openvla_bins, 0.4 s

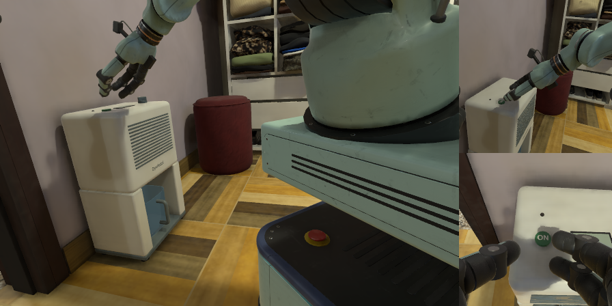R -321 -177 687, -67 60 44, 31 -32 90, 32, tips 0 -28 176, 15 27 178, -15 26 178. L -264 -232 348, 0 -24 97, 97 -22 -5, 152, tips 0 92 177, 15 -91 178, -15 -91 178. Camera 579, -7 -95 -30

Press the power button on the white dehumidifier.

91 137 135 129 124 131 53 128 128 128 128 128 128 128 128 128 128 128 128 128 128 128 255 128 128 128 128 128 128 128 128 128
